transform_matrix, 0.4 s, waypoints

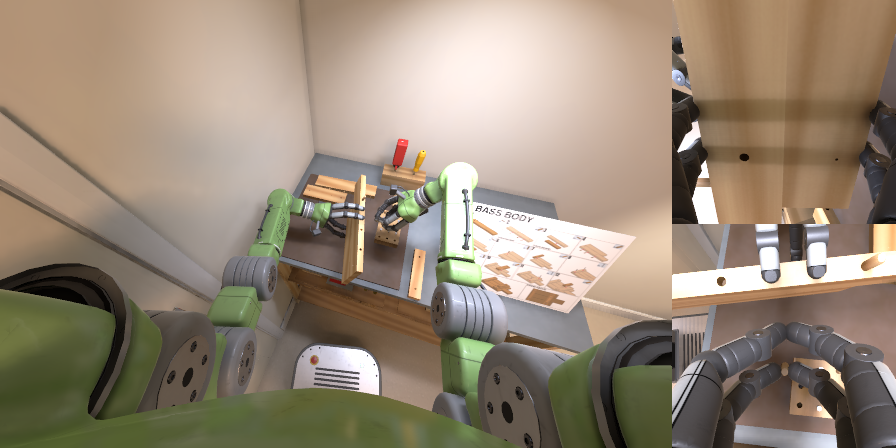R 529 -104 192, 5 56 -83, 100 -9 1, 0, tips 18 -4 146, 18 8 146, -18 10 147, -18 -10 147. L 544 -11 136, -2 -95 -32, 0 32 -95, 120, tips 19 69 147, 18 -68 147, -18 -67 146, -18 68 146. Base. Camera 104 7 794, 55 5 -84, 10 -100 0
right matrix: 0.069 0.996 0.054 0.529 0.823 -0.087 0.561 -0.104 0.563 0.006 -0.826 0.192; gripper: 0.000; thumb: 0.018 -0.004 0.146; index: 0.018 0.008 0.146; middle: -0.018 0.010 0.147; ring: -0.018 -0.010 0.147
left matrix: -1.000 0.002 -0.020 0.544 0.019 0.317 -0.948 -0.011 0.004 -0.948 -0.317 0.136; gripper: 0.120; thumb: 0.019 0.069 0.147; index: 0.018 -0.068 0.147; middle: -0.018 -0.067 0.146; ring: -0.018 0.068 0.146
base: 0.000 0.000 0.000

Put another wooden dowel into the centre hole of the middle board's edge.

right matrix: 0.014 1.000 0.006 0.488 0.752 -0.015 0.659 -0.064 0.659 -0.004 -0.752 0.241; thumb: 0.018 -0.001 0.144; index: 0.018 0.004 0.145; middle: -0.018 0.004 0.145; ring: -0.018 -0.003 0.145
left matrix: -1.000 -0.004 -0.004 0.545 0.003 0.312 -0.950 -0.010 0.005 -0.950 -0.312 0.137; gripper: 0.106; thumb: 0.019 0.033 0.150; index: 0.017 -0.015 0.147; middle: -0.019 -0.006 0.143; ring: -0.019 0.005 0.142
